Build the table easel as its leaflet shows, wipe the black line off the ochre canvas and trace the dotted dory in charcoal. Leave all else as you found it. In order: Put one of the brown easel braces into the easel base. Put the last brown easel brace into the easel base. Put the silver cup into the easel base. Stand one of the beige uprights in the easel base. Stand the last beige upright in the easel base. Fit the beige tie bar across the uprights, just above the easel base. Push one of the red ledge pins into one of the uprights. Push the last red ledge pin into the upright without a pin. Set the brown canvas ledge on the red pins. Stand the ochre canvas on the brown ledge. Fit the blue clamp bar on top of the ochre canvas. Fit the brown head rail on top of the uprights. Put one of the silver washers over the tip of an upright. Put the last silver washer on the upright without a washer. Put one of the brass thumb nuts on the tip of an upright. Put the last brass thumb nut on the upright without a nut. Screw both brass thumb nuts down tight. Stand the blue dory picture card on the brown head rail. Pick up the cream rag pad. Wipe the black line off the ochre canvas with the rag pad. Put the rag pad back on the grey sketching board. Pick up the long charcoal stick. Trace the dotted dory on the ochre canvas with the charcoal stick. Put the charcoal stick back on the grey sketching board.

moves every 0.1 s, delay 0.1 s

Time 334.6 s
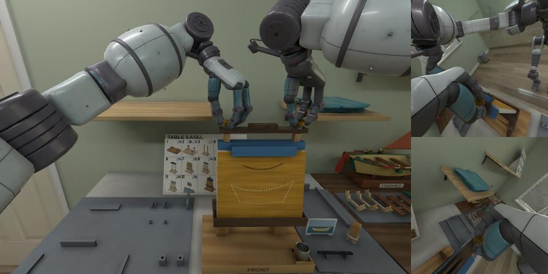C520 R566534379502600501590498543018t522539652i534577654m508579654e625501293 L515535378501600502417500556018t522461652i534422655m508423654e424526324 E500520

Rt501508498i499496499m500495498 Lt500488497i499507498m500506498
R500500500500499500500t501503499i500498499m500498499 L500500500500499501500t500496499i500502499m500502499
R500500500500496500500t500500499i500500499m500500499 L500500500500496501500t501500500i500499500m500499500
R500500499500483500500t500500499m500500499 L500501499501483500500t501500500
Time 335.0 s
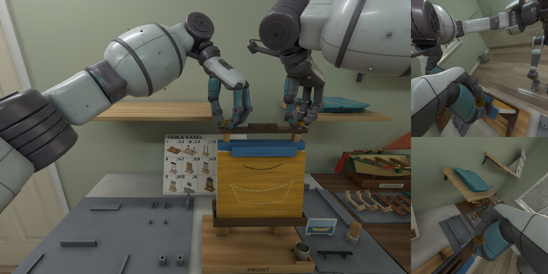C520 R566534380502600501590498544020t522538653i534577654m508579655e625501293 L515535378500600502416499555020t521462653i534422654m509422654e424526324 E500520

R499500499499469500500t499500500i500501500m500501500e524507482 L500501499501469499500t501500500i499499500m500499500e462501491
R499499499499457500500t500499500i500501500m500501500 L499500499500457498500t501500500i499498500m500499500
R500499499499451500500t500497500i500503500m500503500e536518472 L499498499500451498500t501502500i499496500m500497500e450490483
R501500499500450501500t500495500i500506500m500506499 L500499500501450498500t501506500i500493500m500493500
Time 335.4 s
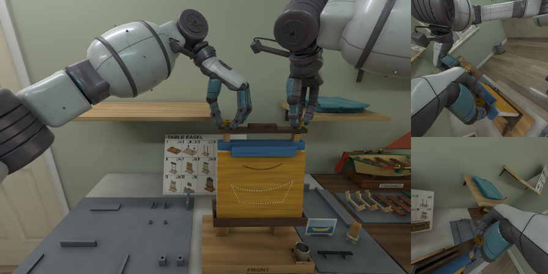C520 R565534380503600500560498580024t522536652i534579654m508581654e637506285 L515535378499600502401499511024t521464653i534420655m509420655e408525320 E500520

R501500499500451502500t499494501i500507500m500505500 L500498500501452498500t501507500m500493500e463477479
R501500499500453501500t500496501i500505501 L500499500501453497500t500504500i500497500m500496500
R501500500499454501500i500502501e519522486 L500498500501454498500
R500499501499455501500m501500500 L500499500501455498500
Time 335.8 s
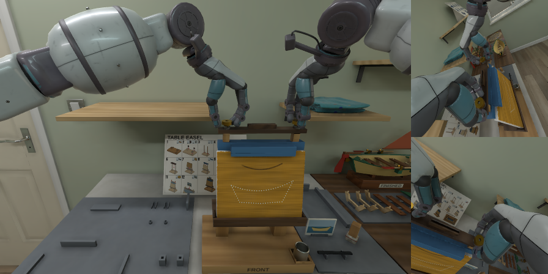C520 R565534379503600500496500600035t521530653i534586654m508586654e646515278 L515535378499600501416500446036t522470653i534414655m509413655e397514312 E500520

R501499501499455502500e508517497 L500499500501455498500m500501500e502466488
R501500501499454502500 L501500500501454499500
R501500501499453502500 L501499499501454499500e523480502
R501501501499453501500 L501499500501453500500
